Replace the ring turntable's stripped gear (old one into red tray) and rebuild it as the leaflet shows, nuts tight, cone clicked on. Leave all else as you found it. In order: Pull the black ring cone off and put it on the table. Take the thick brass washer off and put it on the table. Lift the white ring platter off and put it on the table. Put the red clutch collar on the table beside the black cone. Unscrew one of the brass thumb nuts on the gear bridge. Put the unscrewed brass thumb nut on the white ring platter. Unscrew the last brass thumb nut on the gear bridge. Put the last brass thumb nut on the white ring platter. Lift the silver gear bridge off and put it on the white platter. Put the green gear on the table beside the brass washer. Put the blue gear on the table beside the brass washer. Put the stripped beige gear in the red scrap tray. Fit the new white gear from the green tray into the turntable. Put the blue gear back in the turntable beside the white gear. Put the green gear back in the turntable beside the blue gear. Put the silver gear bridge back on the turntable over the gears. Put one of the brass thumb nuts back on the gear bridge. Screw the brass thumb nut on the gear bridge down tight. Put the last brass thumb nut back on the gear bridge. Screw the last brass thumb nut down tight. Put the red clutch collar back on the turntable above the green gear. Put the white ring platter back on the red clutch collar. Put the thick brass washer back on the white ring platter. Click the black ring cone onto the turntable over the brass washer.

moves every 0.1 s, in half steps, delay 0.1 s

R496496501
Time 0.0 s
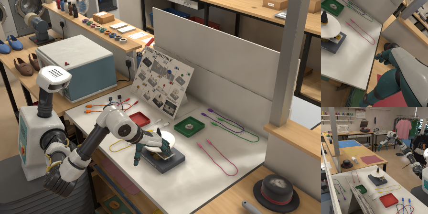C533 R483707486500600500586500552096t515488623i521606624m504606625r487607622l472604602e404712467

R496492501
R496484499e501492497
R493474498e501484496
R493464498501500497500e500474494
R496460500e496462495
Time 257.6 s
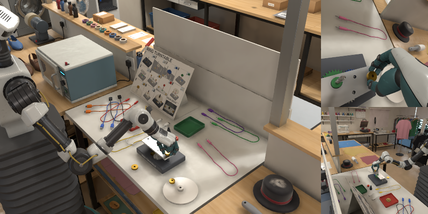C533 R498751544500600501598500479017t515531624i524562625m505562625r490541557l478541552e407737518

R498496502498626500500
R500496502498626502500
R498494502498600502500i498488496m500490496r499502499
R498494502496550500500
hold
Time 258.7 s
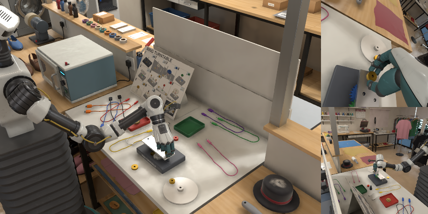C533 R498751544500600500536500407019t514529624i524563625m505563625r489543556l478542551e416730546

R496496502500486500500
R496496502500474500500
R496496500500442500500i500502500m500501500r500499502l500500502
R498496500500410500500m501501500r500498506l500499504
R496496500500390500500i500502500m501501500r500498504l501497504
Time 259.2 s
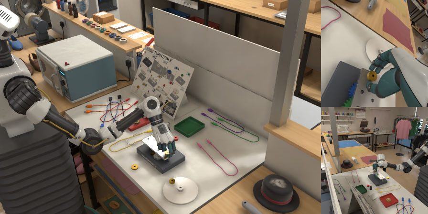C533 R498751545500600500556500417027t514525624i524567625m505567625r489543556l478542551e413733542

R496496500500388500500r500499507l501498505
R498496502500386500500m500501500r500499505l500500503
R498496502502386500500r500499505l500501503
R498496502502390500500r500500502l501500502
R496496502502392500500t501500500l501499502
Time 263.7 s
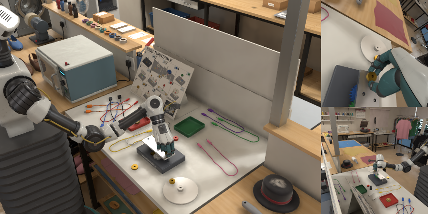C533 R498751544500600500536500407016t511530623i524560625m506562625r490543556l478542551e416730546

R498496502t509512497i499493498m500493498
R498494504500498500500t501502500i500499500m500499500
Rt499498500i500502500m500502500
R498494504502496500500t500496500i500504500m500504500
R496494502502494500500t500496500i500504500m500504500
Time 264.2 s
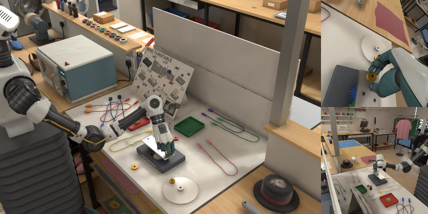C533 R498751544500600500537500407020t510528624i524563625m506564625r490543556l478542551e416730546

R496496500500486500500
R496496500500470500500t501499500i500503500m500502500r500500501l500500501
R498496500500444500500t503500501r500498504l500499504
R498496500500426500500t504500501i499502500m500501500r500499504l500499503
R498496500500416500500r500498506l501498505
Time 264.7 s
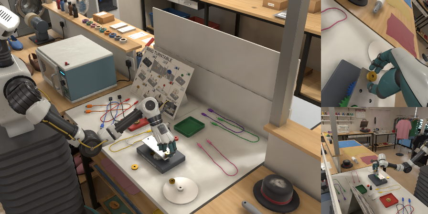C533 R498751544500600500569500427028t513525624i524568625m506568626r490541559l478541554e411735539

R496496502500416500500t502506500i500495500m501494500r500499507l501498506
R496496502500416498500i500495500
R498496502500428498500t501506500i500495500m500494500
R498496502502458500500t501500500i500495500m500499499
Rt500503499i500498500m500497499
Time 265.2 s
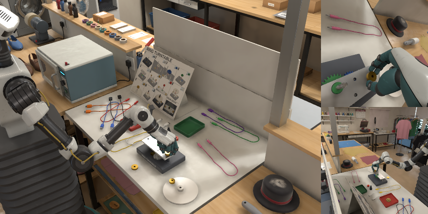C533 R498751544500600500598500482020t516528625i524563626m506563626r490540566l479539559e407737521

Rt500512496i499494498m500494497r500500498l500501499
Rt501521493i498491496m499490496r500500497l501500497
R496496502500504498500t501524492i498489496m499488495
R498496502500532498500r500500497l501500497
R498496500500568500500t501520494i498490497m500489496r500500497
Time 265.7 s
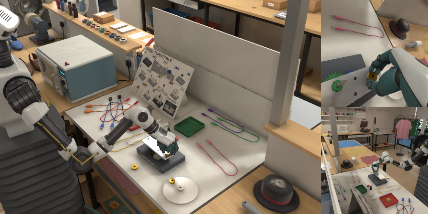C533 R498751544500600500598500480017t516530624i524562625m506563625r490540563l479539557e407737521

R498496500500590500500t500515496i499493498m500491497l500500498
R498496500498596500500t502516495m500490496r500500497l500500498
R496496500500488500500t505517495m499488495l500500498
Rt508517495r500501497l500501498
Rt508517495i499497499m499487495l500501498
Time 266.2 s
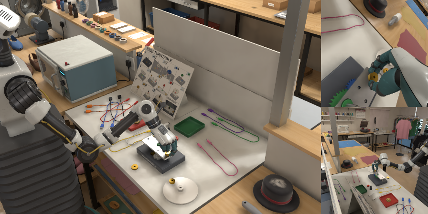C533 R499751545500600501585500447016t513531624i524559625m506564626r491540559l479539554e410736535

Rt503517494i499494498
Rr499501499l500501499
Rt501513496i499495498m499490496
R498496500498500500500t501505499i499498500m500496499r500500499
R498494500t501499500i500501500m500501500r501499500l500499501
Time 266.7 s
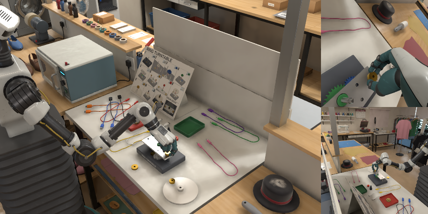C533 R498751545500600501587500450016t515531624i524560625m506564626r490542557l478541552e408737531

R496494500498500502500t501497500i500503500m500503500
Rt501496500i500505500m500505500r500500501
Rt500493500i500509500m500507499r499500503l501499502
R498496502t500495500i500508500m500505499r499499504l501498503
Ri500505500m500502499r500499507l500499505
